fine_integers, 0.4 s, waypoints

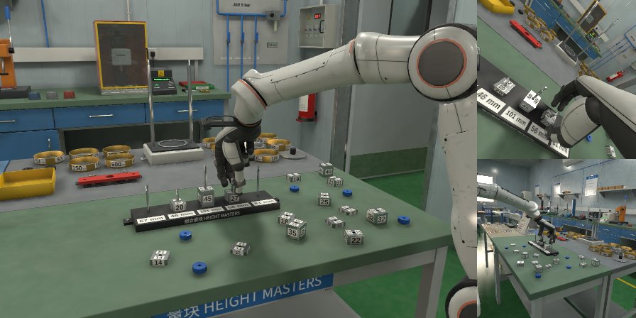R 684 168 849, 0 -9 -100, 100 -1 0, 50, tips 21 31 176, 34 102 178, 9 102 178, -14 57 94, -30 56 85. Base. Camera -243 532 1219, 89 -36 -29, -38 -93 1
68406,16775,84918,21819,21625,-1003,4982,2143,3111,17608,3390,10229,17776,877,10215,17767,-1407,5694,9405,-3008,5554,8474,0,0,0

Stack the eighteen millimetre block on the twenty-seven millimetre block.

66727,15299,89918,20358,23154,-806,4983,2129,3123,17608,3392,10216,17776,873,10272,17770,-1414,5696,9415,-3041,5552,8490,13,-9,8
